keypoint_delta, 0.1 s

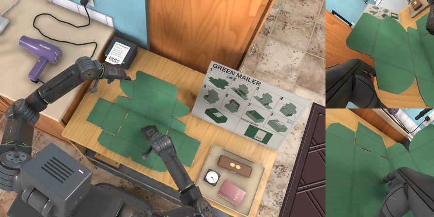R -43 1440 401, 0 100 1, -50 -1 86, 62, tips 13 -12 102, 13 88 104, 5 36 62, -8 34 55, -18 33 50. L -160 1286 613, 8 98 16, -98 10 -14, 56, tips 12 10 103, 14 -79 106, 5 -37 62, -8 -34 56, -18 -33 50. Base. Camera 2230, 2 94 35, 100 -2 0

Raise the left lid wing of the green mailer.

R500509499493499512508500486t498506501i501487503m500500500r500500500l501500500 L526530539499502482499497514t500500500i499499500m500500499r500500500l500500500
